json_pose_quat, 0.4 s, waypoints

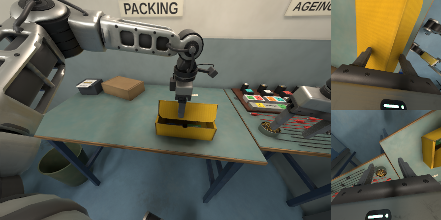R 450 -219 153, 17 4 -98, 0 100 4, 66. L 459 103 138, 10 2 -99, -96 -24 -11, 77. Base. Head 22 38. Camera 120 32 388, 73 29 -62, 37 -93 0
{"right": {"position": [0.450, -0.219, 0.153], "rotation": [0.084, 0.000, 0.996, 0.022], "gripper": 0.066}, "left": {"position": [0.459, 0.103, 0.138], "rotation": [0.041, -0.787, 0.614, -0.033], "gripper": 0.077}, "base": [0.000, 0.000, 0.000], "head": [0.383, 0.664]}

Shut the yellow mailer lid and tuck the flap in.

{"left": {"position": [0.470, 0.106, 0.111], "rotation": [0.085, -0.784, 0.612, -0.067]}}
